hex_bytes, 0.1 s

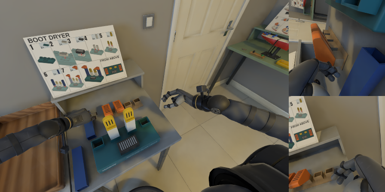R 104 449 381, -81 58 -4, -5 0 100, 28, tips 15 25 125, 24 68 126, 6 68 125, -10 40 66, -22 39 60. L -327 581 371, -29 76 58, -89 0 -45, 63, tips 14 -8 124, 23 -86 126, 6 -86 125, -10 -40 66, -22 -39 60. Base. Camera 640, 0 73 69, 100 0 0

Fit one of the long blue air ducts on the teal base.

800800800800800800B4E800800800800800800800800800800800800800800800800800800800800800568800800800800800800800800800800800800800800800800800800
